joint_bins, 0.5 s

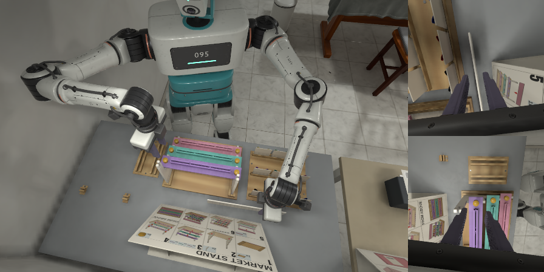R joints 110 45 -93 111 108 -96 2, 402 -181 1071, -1 -1 -100, -90 43 0, 40. L joints 92 15 -111 49 105 -76 -75, 612 168 890, 0 0 -100, 96 -29 0, 32. Torso joints 389. Base. Camera 723 -49 1730, -47 4 -88, 12 99 -2

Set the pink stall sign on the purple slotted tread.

128 128 128 128 128 128 128 80 119 126 128 122 123 134 126 63 128 128 128 128
